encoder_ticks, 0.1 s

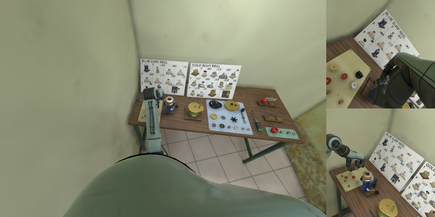R joints 12 20 100 -16 -82 4, 667 -176 171, -4 -20 -98, 92 -38 4, 9, tips 22 36 129, 24 74 131, 8 54 76, -13 52 68. Torso joints 713. Camera 100 -23 884, 57 -19 -80, -31 -95 0
2184,2271,3191,1866,1110,2089,9,22,36,129,24,74,131,8,54,76,-13,52,68,713

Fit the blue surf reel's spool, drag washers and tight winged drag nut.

2180,2305,3184,1802,1054,2160,0,23,39,127,24,70,129,8,54,76,-13,51,68,713
